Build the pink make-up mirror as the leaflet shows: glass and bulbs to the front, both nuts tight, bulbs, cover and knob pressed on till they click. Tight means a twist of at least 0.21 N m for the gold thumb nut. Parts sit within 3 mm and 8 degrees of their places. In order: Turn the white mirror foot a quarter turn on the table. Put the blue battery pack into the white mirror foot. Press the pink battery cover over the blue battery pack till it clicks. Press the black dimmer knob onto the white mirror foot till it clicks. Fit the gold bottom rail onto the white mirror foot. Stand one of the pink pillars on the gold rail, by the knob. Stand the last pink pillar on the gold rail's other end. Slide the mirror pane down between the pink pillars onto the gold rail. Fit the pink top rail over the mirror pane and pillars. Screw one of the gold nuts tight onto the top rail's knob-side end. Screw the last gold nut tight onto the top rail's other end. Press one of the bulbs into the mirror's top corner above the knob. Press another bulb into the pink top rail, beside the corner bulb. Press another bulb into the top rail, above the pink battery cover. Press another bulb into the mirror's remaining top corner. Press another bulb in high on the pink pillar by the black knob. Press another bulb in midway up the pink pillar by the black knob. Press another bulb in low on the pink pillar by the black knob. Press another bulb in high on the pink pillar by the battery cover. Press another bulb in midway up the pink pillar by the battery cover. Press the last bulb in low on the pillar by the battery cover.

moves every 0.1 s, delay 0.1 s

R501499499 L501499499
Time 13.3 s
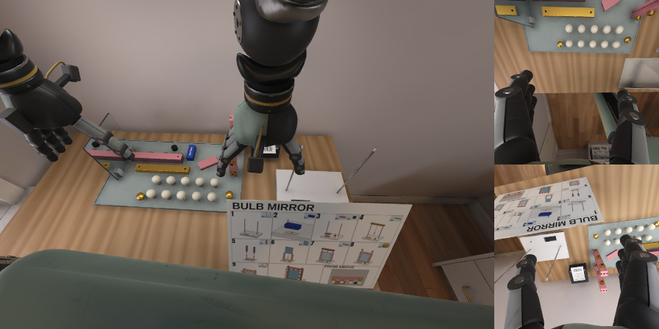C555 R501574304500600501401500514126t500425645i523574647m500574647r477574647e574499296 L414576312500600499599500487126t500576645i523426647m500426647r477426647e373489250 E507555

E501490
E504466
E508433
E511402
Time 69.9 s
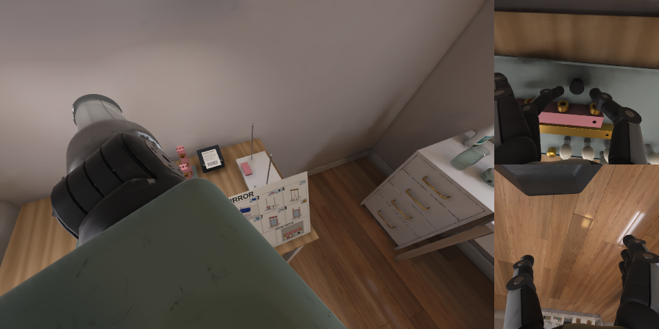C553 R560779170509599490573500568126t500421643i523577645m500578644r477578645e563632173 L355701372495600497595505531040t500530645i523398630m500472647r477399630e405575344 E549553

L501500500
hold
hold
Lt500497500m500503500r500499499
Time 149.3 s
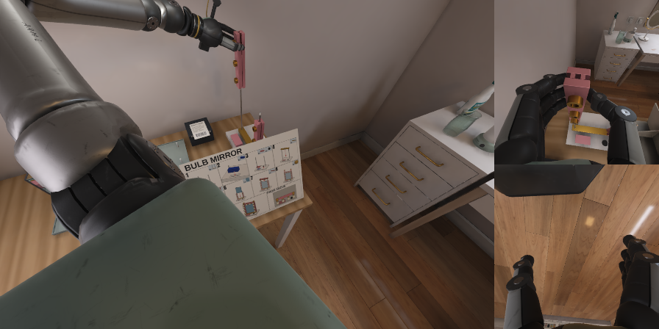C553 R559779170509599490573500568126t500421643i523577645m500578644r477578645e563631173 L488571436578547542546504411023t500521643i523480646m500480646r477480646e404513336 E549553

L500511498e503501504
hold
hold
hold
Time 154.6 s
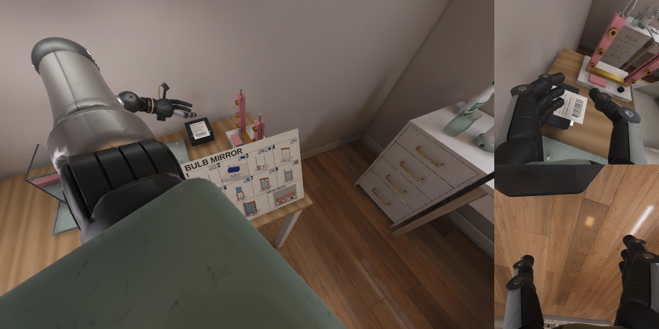C553 R560778170509599490573500568126t500421643i523577645m500578644r477578645e564631173 L426634423572556541561477424038t500529645i523473647m500473647r477473647e406544348 E549553

L451489467485485511500
L455483463486483513500
L461480461488482513500e532452506
L466480460490483513500
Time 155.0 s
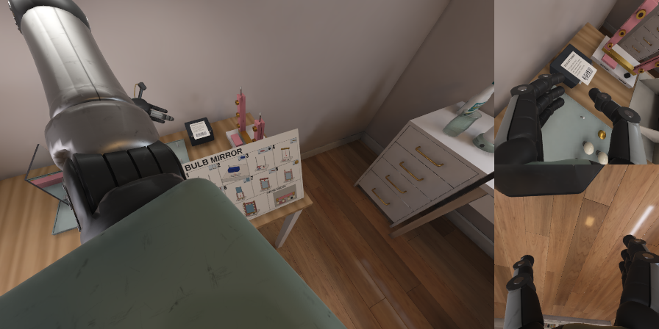C553 R560779170509599490573500568126t500421643i523577645m500578644r477578645e563631173 L408629410553573543579476444038t500529645i523473647m500473647r477473647e412528349 E549553

L473482465491485512500
L482486474494489508500
L489491483497494505500
L495496492499497503500
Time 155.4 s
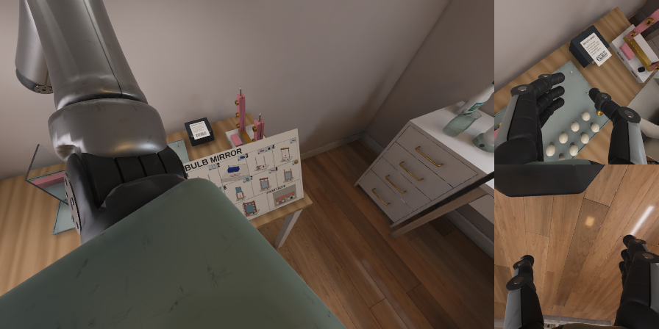C553 R559779171509599490573500568126t500421643i523577645m500578644r477578645e563631173 L396623398532584543592484464038t500529645i523473647m500473647r477473647e424513351 E549553

L499499497499499501500
hold
hold
hold
hold
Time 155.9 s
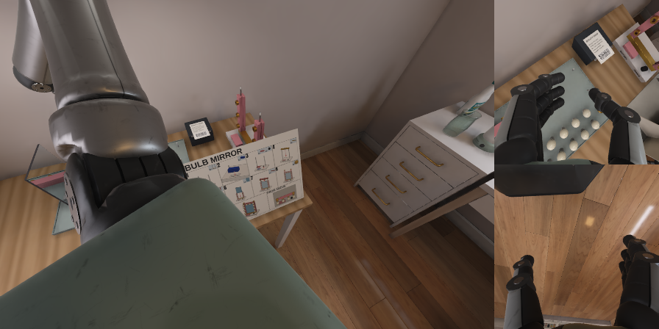C553 R560779170509599490573500568126t500421643i523577645m500578644r477578645e563631173 L395623396530585543593485465038t500529645i523473647m500473647r477473647e426512350 E549553

B494503500
B482509501
B473513501
B474513501
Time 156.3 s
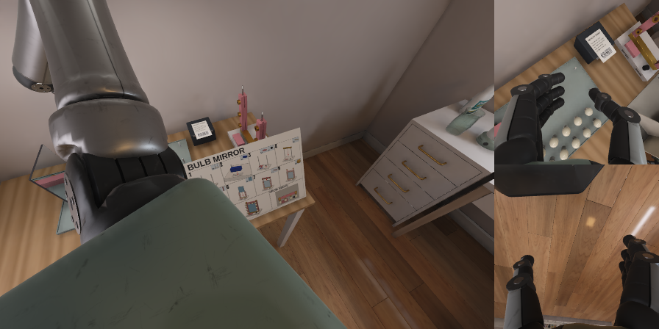C553 R558779170508599490573501568126t500421643i523577645m500578644r477578645e562631173 L394622396529585543593486465038t500529645i523473647m500473647r477473647e426512350 E549553

B484508501
hold
hold
hold
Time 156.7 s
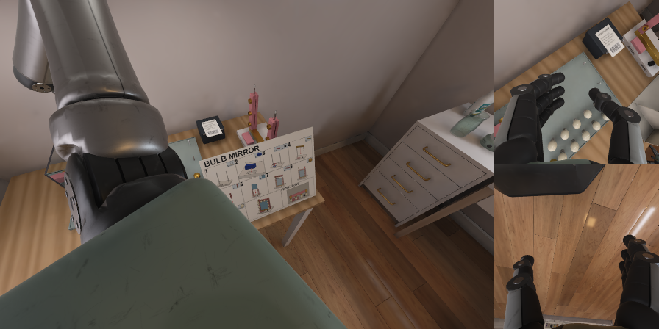C553 R561778171509599490573500568126t500421643i523577645m500578644r477578645e565632174 L396623397531585543592485465038t500529645i523473647m500473647r477473647e428512351 E549553

hold
hold
hold
hold
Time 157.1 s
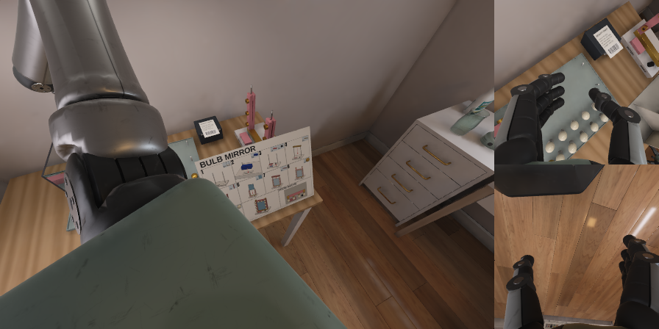C553 R560779171509599490573500568126t500421643i523577645m500578644r477578645e563631173 L395623396530585543593485465038t500529645i523473647m500473647r477473647e427512350 E549553

hold
hold
L490492501497500500500
L476485503493499500500
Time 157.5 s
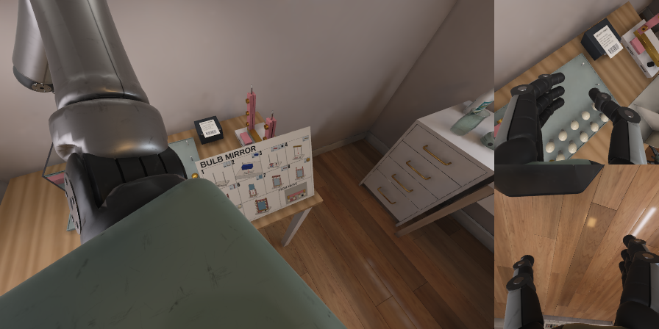C553 R559779170509599490573500568126t500421643i523577645m500578644r477578645e563631173 L395622397530585542593485465038t500529645i523473647m500473647r477473647e426512350 E549553

L462481502490498500500
L451478499488497501500e471506487
L445481493488496502500e464509482
L441484487488494503500
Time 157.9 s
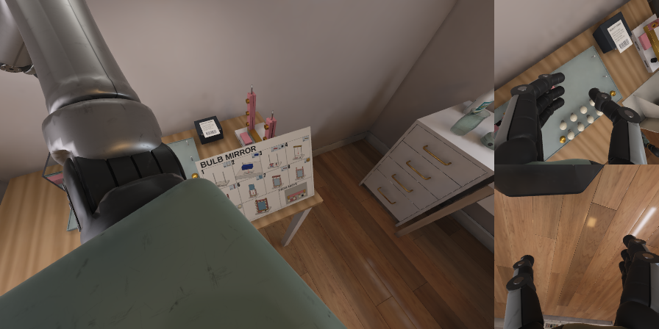C553 R559779170509599490573500568126t500421643i523577645m500578644r477578645e563632173 L377614398528591529594481471038t500529645i523473647m500473647r477473647e419514347 E549553

L447490484490493504500
L457494485493494504500
L463496486494494504500
L460498483493493504500e473513477
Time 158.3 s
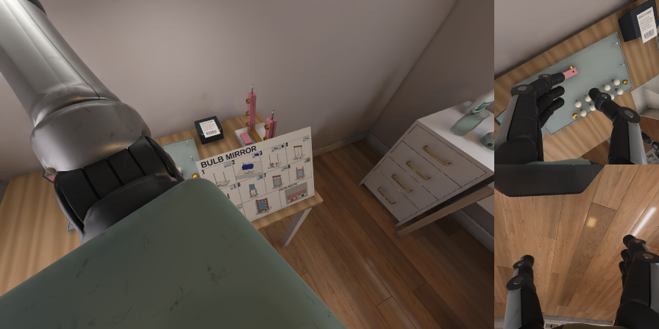C553 R560779170509599490573500568126t500421643i523577645m500578644r477578645e563632173 L356611392521596518597482483038t500529645i523473647m500473647r477473647e404521340 E549553

L455501479493491505500e474510475
L451504474493488506500e480506478
L449509469492485508500e487502484
L452514466491483509500e494500491
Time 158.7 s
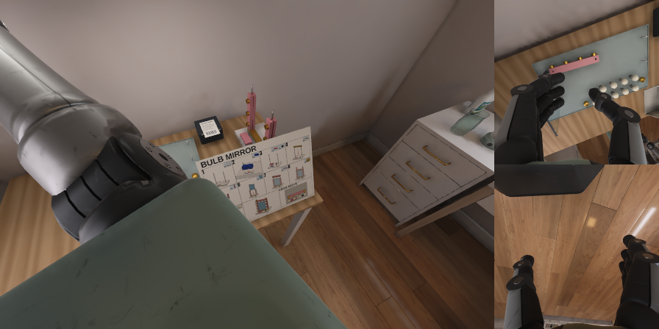C553 R560779171509599490573500568126t500421643i523577645m500578644r477578645e564632174 L335613382511599510599488500038t500529645i523473647m500473647r477473647e393525330 E549553

L461520465492480511500e500498499
L471523467493480511500e505498505
L483520474494483510500
L493514484497489507500
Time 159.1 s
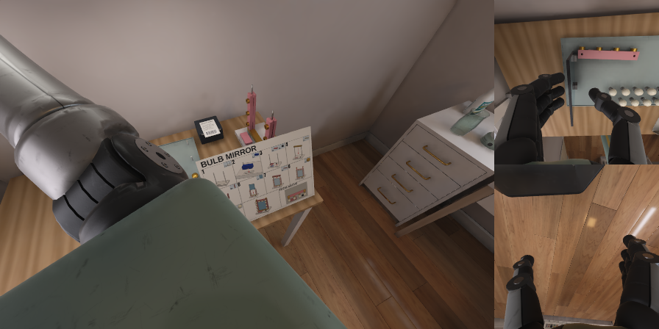C553 R560779171509599490573500568126t500421643i523577645m500578644r477578645e564631173 L319622367495600499595505531038t500529645i523473647m500473647r477473647e392525329 E549553

L498506492499495504500
L500500497
hold
hold
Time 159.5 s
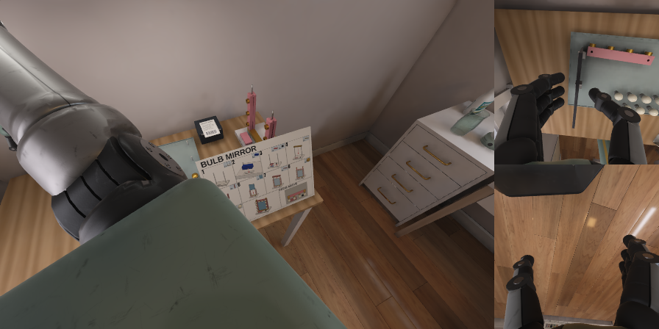C553 R560779170509599490573500568126t500421643i523577645m500578644r477578645e564631173 L318624365492600497593508535038t500529645i523473647m500473647r477473647e393525330 E549553

hold
hold
L501500500
hold
L501499500
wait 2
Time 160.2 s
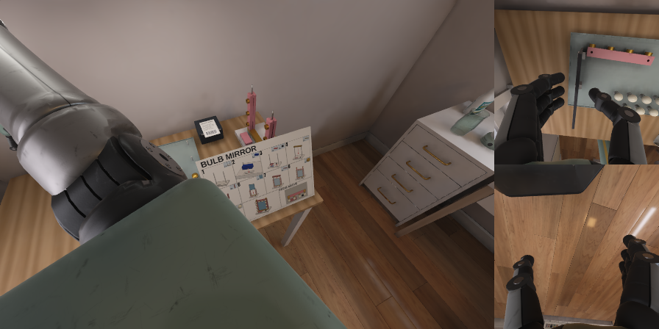C553 R560779171509599490573500568126t500421643i523577645m500578644r477578645e564631173 L318624365492600498593508535038t500529645i523473647m500473647r477473647e393525330 E549553

L499510502499500500500
L498521505
L499525504
L499519501e495512498
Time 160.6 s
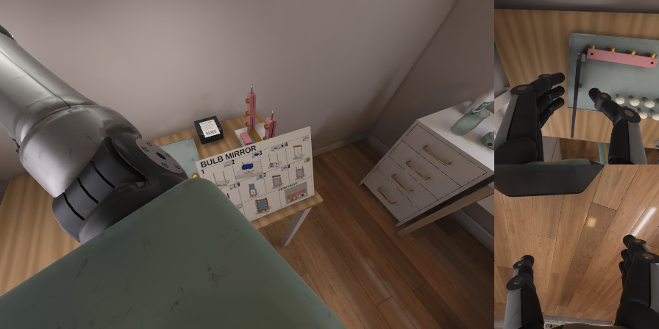C553 R560779171509599490573500568126t500421643i523577645m500578644r477578645e564631173 L318630367492600497593508535038t500529645i523473647m500473647r477473647e391529331 E549553

L500510499
hold
hold
hold
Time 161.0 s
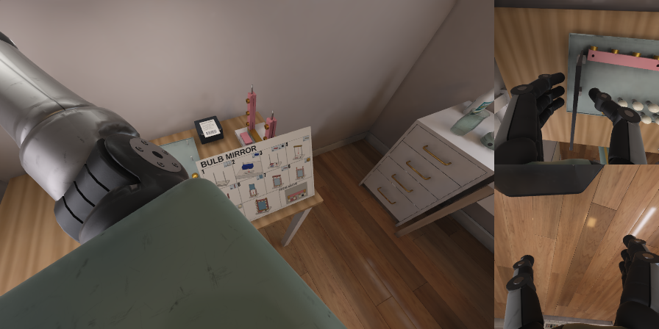C553 R560778171509599490573500568126t500421643i523577645m500578644r477578645e564631173 L317634367492600497593509535038t500529645i523473647m500473647r477473647e390532330 E549553

Lt500498500i500502500m500502500r500502500
Lt500495500i500506500m500505500r500505500
Lm500505500r500505500
Lt500495500i500506500m500505500r500505500
Lt500495500i500506500m500505500r500505500
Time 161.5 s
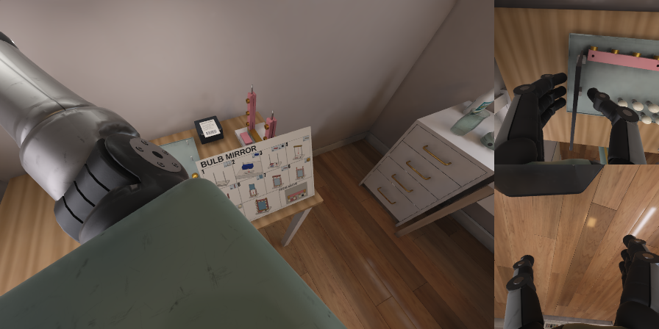C553 R560778170509599490573500568126t500421643i523577645m500578644r477578645e564631173 L318635367492600496593509535031t500526645i523477647m500477647r477477647e390532330 E549553

Lt500495500i500506500m500505500r500505500
L501499499t500495500i500506500m500505500r500505500
Lt500495500i500506500m500505500r500505500
Lt500495500i500506500m500505500r500505500
